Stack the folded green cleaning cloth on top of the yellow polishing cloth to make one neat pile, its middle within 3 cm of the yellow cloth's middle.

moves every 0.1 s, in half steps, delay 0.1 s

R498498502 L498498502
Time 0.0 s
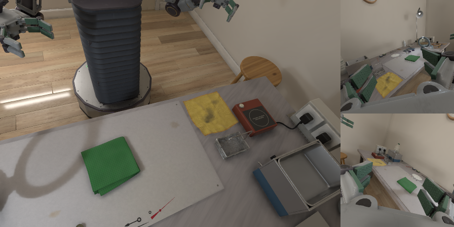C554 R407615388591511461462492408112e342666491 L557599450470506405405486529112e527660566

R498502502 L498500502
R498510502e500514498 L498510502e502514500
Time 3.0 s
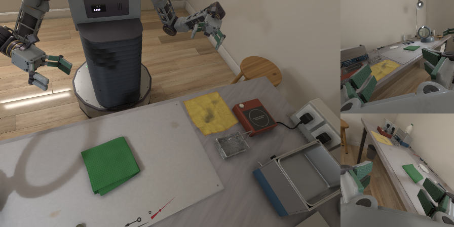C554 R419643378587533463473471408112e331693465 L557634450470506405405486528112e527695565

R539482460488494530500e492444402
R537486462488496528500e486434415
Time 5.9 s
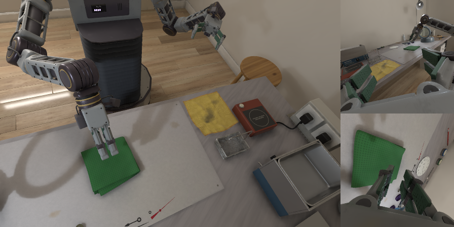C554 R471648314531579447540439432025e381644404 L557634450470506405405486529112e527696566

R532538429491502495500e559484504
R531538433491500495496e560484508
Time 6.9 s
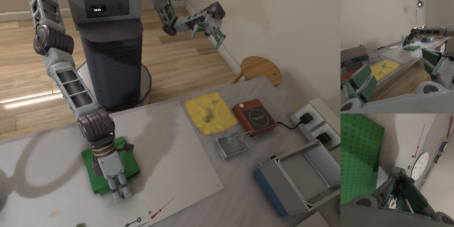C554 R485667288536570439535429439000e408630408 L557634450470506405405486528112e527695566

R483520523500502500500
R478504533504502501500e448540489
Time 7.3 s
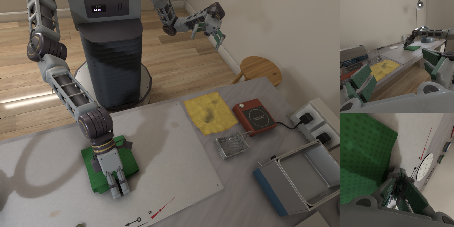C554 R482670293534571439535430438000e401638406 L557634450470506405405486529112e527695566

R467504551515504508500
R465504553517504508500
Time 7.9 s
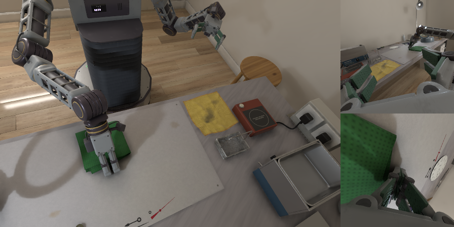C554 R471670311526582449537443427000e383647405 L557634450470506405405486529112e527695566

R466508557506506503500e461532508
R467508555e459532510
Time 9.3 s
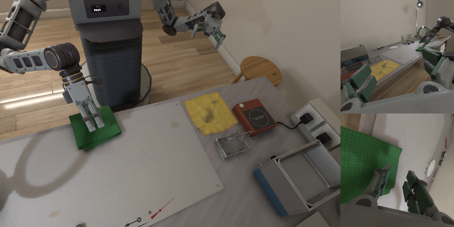C554 R453656346543573447530433432049e350660413 L557634450470506405405486529112e527696566

R461498584493484479500e405514560
R466502575493482479526e408506563
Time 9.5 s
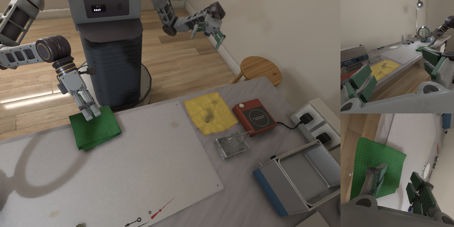C554 R448656355552567447528428436068e339662419 L557634450470506405405486529112e527696566

R471516565494484483500e418502564
R477528552494488485511
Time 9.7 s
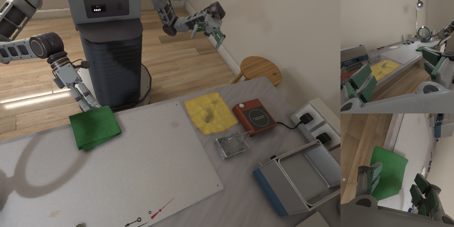C554 R444657365562560449526424441086e324663430 L557634450470506405405486529112e527696566

R487538534497492490500
R494542515497496496500
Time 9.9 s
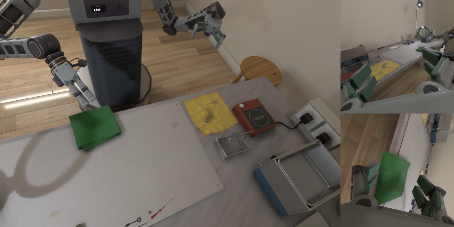C554 R442662369565557450525422443090e318662435 L557634450470506405405486529112e527695566

R497528505498498498500
R498510502
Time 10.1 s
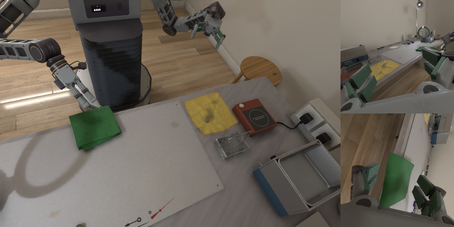C554 R442666369566556450525421444090e316663437 L557634450470506405405486529112e527695566

hold
hold
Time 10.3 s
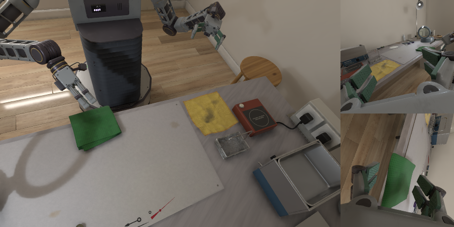C554 R442666369566556450525421444090e316663437 L557634450470506405405486529112e527695565

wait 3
R498496502
hold
hold
R492504487500492500500
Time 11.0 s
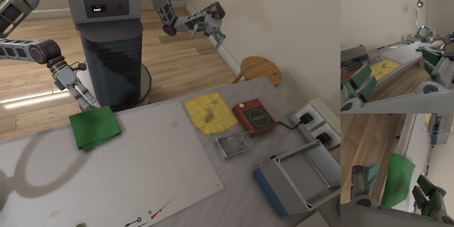C554 R442665369566556450525421444090e316663437 L557634450470506405405486529112e527695566

R486514472500484500500
R489522461500484500500
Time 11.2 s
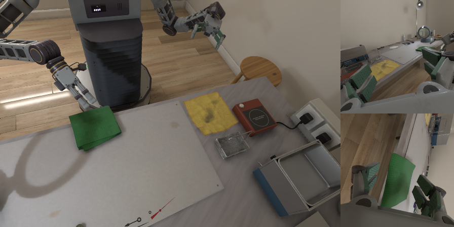C554 R442666368567556452526421444090e316662437 L557634450470506405405486529112e527695566

R499524462500490500500
R508524469500494500500
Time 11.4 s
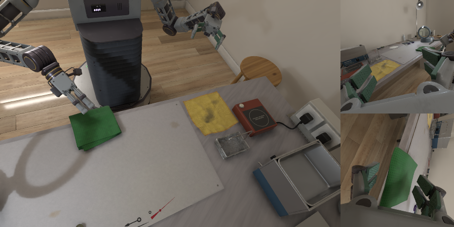C554 R440670363571556457530421446090e316661436 L557634450470506405405486529112e527695566

R513520476500498500484
R507502489
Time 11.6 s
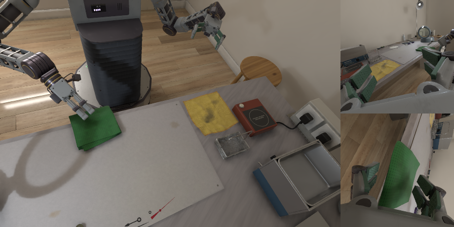C554 R441672360571556458531421446090e317662436 L557634450470506405405486529112e527695566

R498484502500500500467
R492476513
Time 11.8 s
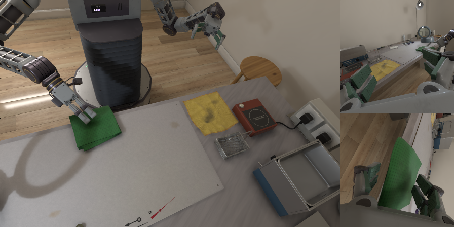C554 R442672358571556458531421446071e318662435 L557634450470506405405486529112e527695566

R489476520500500500478
R490470516
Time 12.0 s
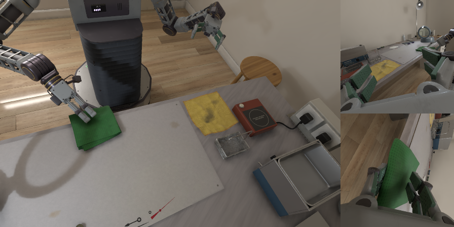C554 R441670360571556459531421447055e317661435 L557634450470506405405486529112e527695566

R493470511500500500474
R497476506
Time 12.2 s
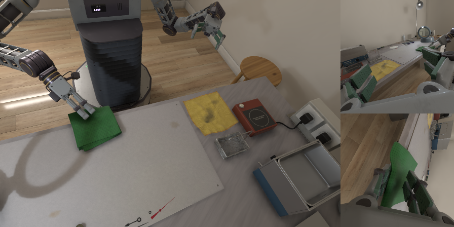C554 R440667361571556458531421447038e316660435 L557634450470506405405486529112e527695566

R499484504
hold
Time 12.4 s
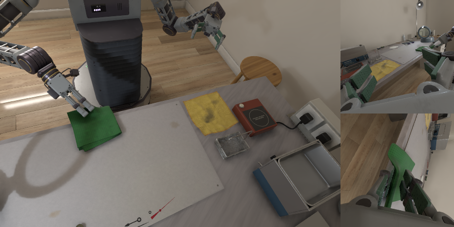C554 R440665362571556458531421447023e316659435 L557634450470506405405486529112e527695566

hold
R498496502500500500477
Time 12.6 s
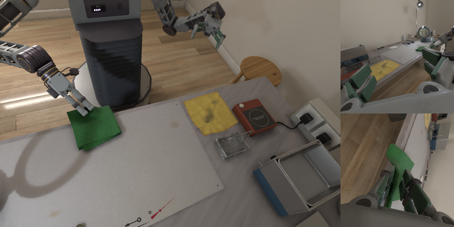C554 R440664362571556458531421446023e316659435 L557634450470506405405486529112e527695566

hold
hold
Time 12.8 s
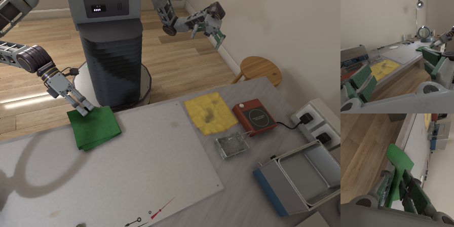C554 R440664362571556458531421447020e316659435 L557634450470506405405486529112e527695566

hold
hold
hold
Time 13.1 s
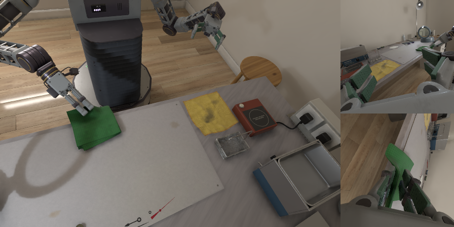C554 R440664362571556458531421447020e316659435 L557634450470506405405486529112e527695566

R503478495502500502500
R508456487504500501500
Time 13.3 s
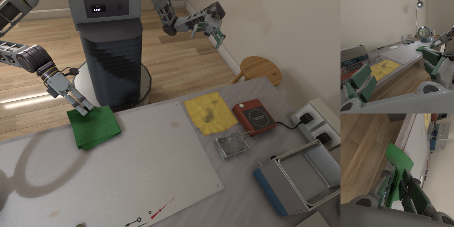C554 R440664362571557459531422446020e316659435 L557634450470506405405486529112e527695566

R516436482505500503500
R523430479505500503500
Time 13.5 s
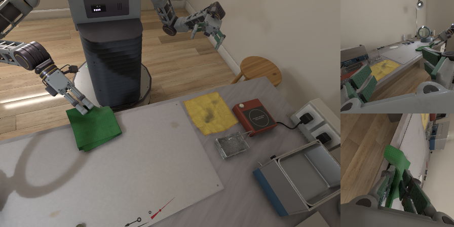C554 R441658360571558460532423445020e318659432 L557634450470506405405486529112e527695566

R533428475
R539432474502502500500
